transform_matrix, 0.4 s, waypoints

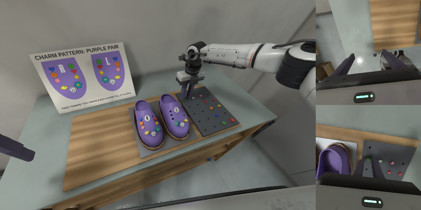R 590 -221 864, 0 0 -100, 22 -98 0, 26. L 271 368 1022, 0 0 -100, 22 -98 0, 110. Base. Head -7 49. Camera 147 -10 1334, 65 -8 -76, -12 -99 0
right matrix: 0.976 0.216 -0.003 0.590 0.216 -0.976 -0.004 -0.221 -0.004 0.003 -1.000 0.864; gripper: 0.026
left matrix: 0.975 0.222 0.000 0.271 0.222 -0.975 0.000 0.368 0.000 0.000 -1.000 1.022; gripper: 0.110
base: 0.000 0.000 0.000
head: -0.122 0.859

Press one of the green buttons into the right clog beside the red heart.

right matrix: 0.976 0.216 -0.002 0.590 0.216 -0.976 -0.004 -0.220 -0.003 0.004 -1.000 0.854
head: -0.123 0.859
